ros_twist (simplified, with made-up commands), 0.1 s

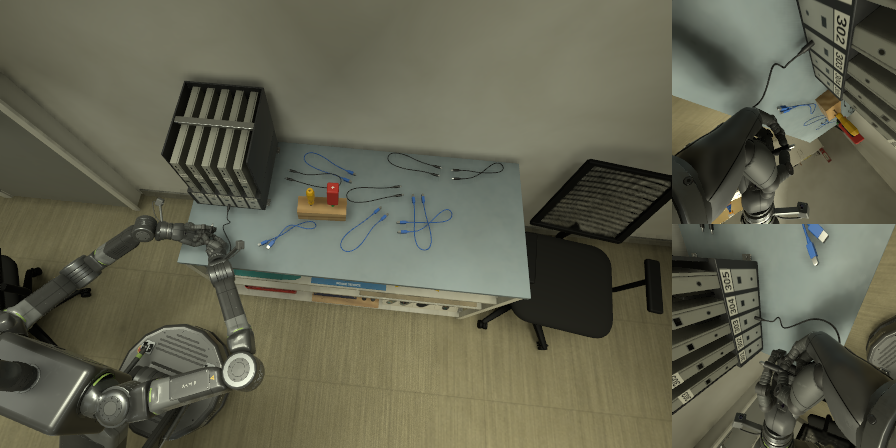R 588 -160 151, 44 90 -5, 27 -18 -94, 0, tips 18 37 106, 19 52 107, 7 45 62, -10 43 56, -22 41 51. L 610 -180 159, 29 -92 26, -14 23 96, 1, tips 16 -35 106, 21 -55 108, 6 -45 63, -10 -43 56, -22 -42 51. Base. Camera 336 -721 1354, 34 11 -93, 32 -95 1

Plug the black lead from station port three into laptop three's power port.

right_twist: {linear: {x: 0.000, y: 0.000, z: 0.000}, angular: {x: 0.00, y: 0.00, z: 0.00}}
right_gripper: {position: 0.000}
right_thumb: {thumb_x: 0.000, thumb_y: 0.000, thumb_z: 0.000}
right_index: {index_x: 0.000, index_y: 0.000, index_z: 0.000}
right_middle: {middle_x: 0.000, middle_y: 0.000, middle_z: 0.000}
right_ring: {ring_x: 0.000, ring_y: 0.000, ring_z: 0.000}
right_little: {little_x: 0.000, little_y: 0.000, little_z: 0.000}
left_twist: {linear: {x: 0.000, y: 0.000, z: 0.000}, angular: {x: 0.00, y: 0.00, z: 0.00}}
left_gripper: {position: 0.002}
left_thumb: {thumb_x: 0.000, thumb_y: 0.000, thumb_z: 0.000}
left_index: {index_x: 0.000, index_y: 0.000, index_z: 0.000}
left_middle: {middle_x: 0.000, middle_y: 0.000, middle_z: 0.000}
left_ring: {ring_x: 0.000, ring_y: 0.000, ring_z: 0.000}
left_little: {little_x: 0.000, little_y: 0.000, little_z: 0.000}
cmd_vel: {linear: {x: 0.000, y: 0.000}, angular: {z: 0.00}}
